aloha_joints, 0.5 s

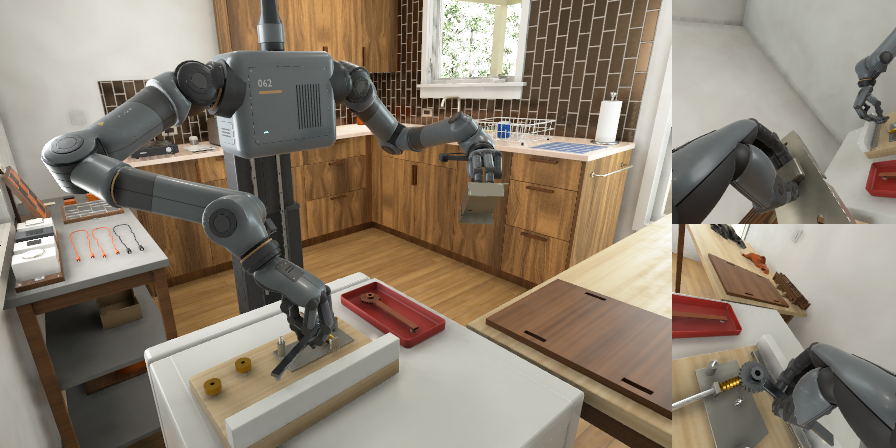R joints 20 66 -44 112 50 -41 17, 551 -232 96, 3 1 -100, 84 54 3, 9, tips 17 34 123, 25 60 124, 6 58 125, -14 42 56. L joints -17 48 10 125 103 -38 -50, 509 250 235, 48 -48 -73, -53 51 -68, 24, tips 17 -24 123, 25 -65 124, 6 -65 125, -14 -43 57. Torso joints 782. Camera 1047 -506 482, -78 53 -33, 57 82 -4
[-0.290, 0.840, 0.172, 2.181, 1.801, -0.658, -0.877, 0.25, 0.017, -0.024, 0.123, 0.025, -0.065, 0.124, 0.006, -0.065, 0.125, -0.014, -0.043, 0.057, 0.344, 1.151, -0.760, 1.961, 0.871, -0.716, 0.290, 0.09, 0.017, 0.034, 0.123, 0.025, 0.060, 0.124, 0.006, 0.058, 0.125, -0.014, 0.042, 0.056, 0.782]

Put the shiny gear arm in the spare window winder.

[-0.293, 0.841, 0.173, 2.183, 1.801, -0.658, -0.876, 0.10, 0.020, -0.049, 0.116, 0.024, -0.054, 0.121, 0.006, -0.053, 0.120, -0.013, -0.043, 0.057, 0.337, 1.188, -0.776, 1.940, 0.963, -0.667, 0.180, 0.00, 0.019, 0.052, 0.116, 0.024, 0.050, 0.121, 0.006, 0.049, 0.120, -0.013, 0.042, 0.056, 0.782]
